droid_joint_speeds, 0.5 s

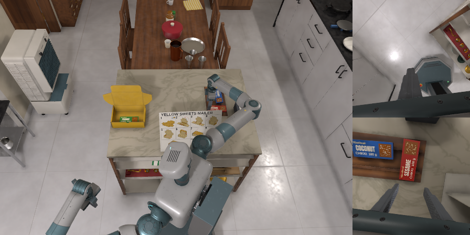R joints 97 113 -103 96 -93 84 -47, 252 -770 102, 0 1 -100, -51 86 1, 72. L joints 94 58 -91 135 93 -90 77, 436 261 185, 0 0 -100, 0 -100 0, 0. Torso joints 747. Base. Camera -131 411 1637, 28 -50 -82, -85 -52 3

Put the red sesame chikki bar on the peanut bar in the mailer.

[0.09, 0.07, -0.08, -0.26, -0.01, -0.02, -0.32, 0.44, -0.02, 0.00, -0.01, 0.00, -0.03, 0.01, -0.01, 1.00, 0.012, 0.000, 0.000, 0.000]
